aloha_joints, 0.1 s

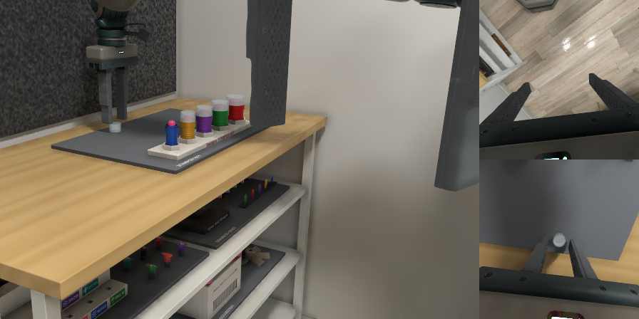R joints 98 37 113 61 71 70 151, 409 -846 45, 1 0 -100, 90 43 1, 43. L joints 102 20 -89 69 -81 98 -129, 716 115 266, 0 0 -100, 0 100 0, 128. Torso joints 649. Base. Camera 951 310 341, -60 -74 -30, -79 62 3
[1.786, 0.342, -1.560, 1.211, -1.411, 1.718, -2.259, 1.00, 1.702, 0.653, 1.967, 1.059, 1.240, 1.217, 2.636, 0.34, 0.649, 0.000, 0.000, 0.000]

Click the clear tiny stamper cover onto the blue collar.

[1.786, 0.342, -1.560, 1.211, -1.411, 1.718, -2.259, 1.00, 1.674, 0.657, 1.990, 1.049, 1.252, 1.203, 2.638, 0.34, 0.649, 0.000, 0.000, 0.000]
